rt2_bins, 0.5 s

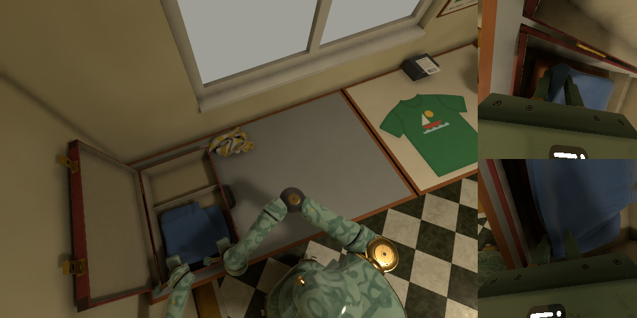R 523 149 61, 46 14 -88, 86 -32 40, 26. L 605 336 63, 48 19 -86, 85 -33 41, 26. Base. Camera 376 67 1110, 35 -22 -91, -66 -75 -7

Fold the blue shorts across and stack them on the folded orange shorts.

0 123 129 138 127 131 128 196 122 128 139 129 130 126 195 128 128 128
